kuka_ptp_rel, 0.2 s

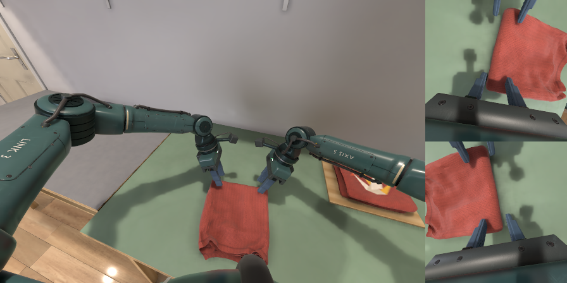R joints 76 28 -91 77 -81 70 -44, 504 -75 50, -13 35 -93, 99 0 -14, 42. L joints 89 26 -111 78 115 -59 -46, 501 69 55, -12 -34 -93, -99 0 13, 42. Torso joints 396. Base. Head 11 39. Camera 113 17 535, 76 15 -63, 20 -98 0

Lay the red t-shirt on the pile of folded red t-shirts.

R: PTP_REL {A1 -0.43, A2 0.11, A3 -0.16, A4 0.21, A5 -0.29, A6 -0.45, A7 0.03}
L: PTP_REL {A1 -0.39, A2 -0.19, A3 0.02, A4 -0.36, A5 -0.14, A6 0.15, A7 -0.15}
